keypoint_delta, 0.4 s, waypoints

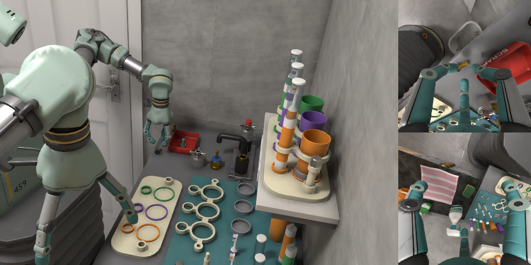R -159 444 434, 0 100 0, 37 0 93, 142, tips 0 -82 147, 71 41 147, -71 41 147. L -94 788 1188, -1 100 0, 37 0 93, 30, tips 0 23 146, 20 -11 147, -20 -12 147. Base. Camera 841, 3 53 85, 100 -7 0

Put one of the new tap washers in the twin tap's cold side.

R500500500500500500500500501 L499539500502499503499499495t500500500i500500500m500500500 B501499500
